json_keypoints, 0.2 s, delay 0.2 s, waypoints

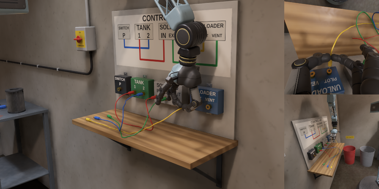R 544 -453 125, 17 19 -97, 31 92 23, 0, tips 0 -14 158, 30 96 176, 0 7 160, -30 95 176. Camera -527 -886 433, 85 48 -21, 48 -88 -3
{"arm": {"points": [523.6, -475.3, 241.0, 541.3, -462.1, 122.6, 547.4, -443.7, 127.3], "thumb": [0.0, -14.1, 158.1], "index": [30.3, 95.6, 175.6], "middle": [0.0, 7.3, 160.2], "ring": [-30.3, 95.0, 175.6]}}

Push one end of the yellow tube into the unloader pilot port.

{"arm": {"points": [527.1, -476.6, 241.9, 543.5, -463.0, 123.4, 549.4, -444.5, 128.0], "thumb": [0.0, -10.6, 156.1], "index": [30.3, 101.1, 173.5], "middle": [0.0, 1.7, 157.1], "ring": [-30.3, 100.7, 173.6]}}
